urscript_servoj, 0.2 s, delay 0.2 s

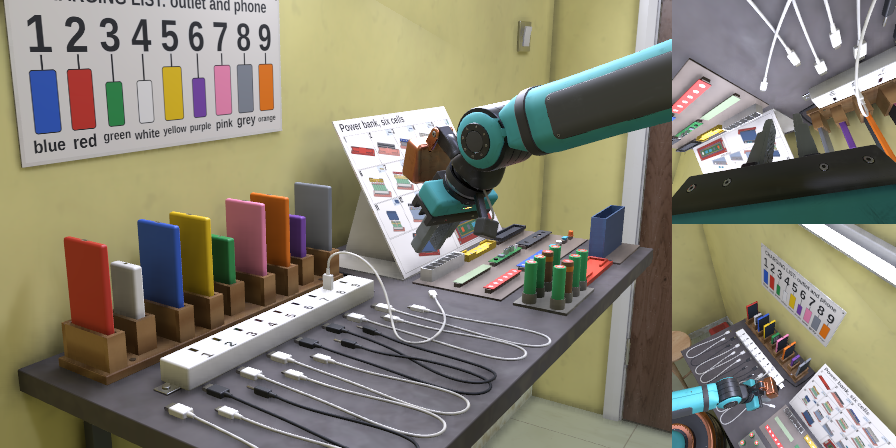R joints 7 -15 123 -6 34 9, 622 -80 100, 60 -13 -79, 21 98 0, 26. Base. Camera -55 753 384, 71 -67 -23, -69 -73 -1
servoj([0.1206, -0.2569, 2.1489, -0.0966, 0.5854, 0.1564])
rq_move(195)
set_base([0.000, 0.000, 0.0000])

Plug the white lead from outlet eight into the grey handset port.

servoj([0.0424, -0.2346, 2.1730, -0.5583, 0.6445, 0.8729])
set_base([0.000, 0.000, -0.0001])
